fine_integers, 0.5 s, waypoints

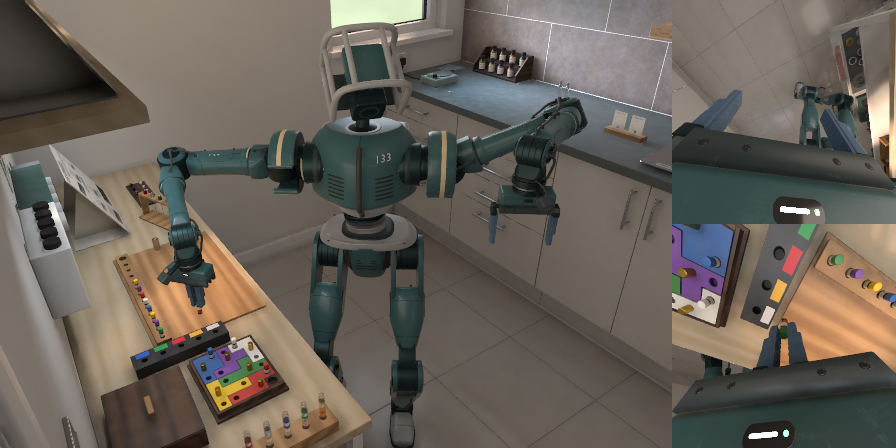R 335 -423 113, 0 0 -100, -18 -98 0, 12. L 345 380 355, 0 0 -100, 0 -100 0, 110. Base. Camera 1408 141 1013, -85 -14 -51, -14 99 -4
33532,-42294,11349,31263,-2800,-42,1151,34476,38019,35533,-31414,-10,-4,11000,0,0,0

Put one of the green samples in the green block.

44073,-25753,10680,31298,-2817,-40,797,34476,38031,35526,-31424,-9,-2,11000,-4,2,1
